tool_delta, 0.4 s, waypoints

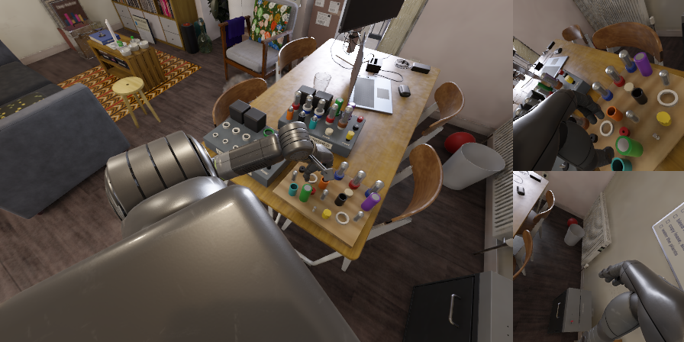R 597 116 33, 0 100 0, 85 0 53, 96, tips 15 -12 123, 21 106 124, 4 106 125, -13 107 122, -28 104 102. L 185 541 373, 0 100 0, -85 0 -53, 44, tips 15 -17 124, 24 -76 125, 6 -76 125, -10 -40 66, -21 -39 59. Base. Head 58 54. Camera 1451, 0 81 58, 100 0 0

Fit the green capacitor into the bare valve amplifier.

R500500500 L502513546500500500502t500501500i500499500m500500500r499500500l501500500 B500500500
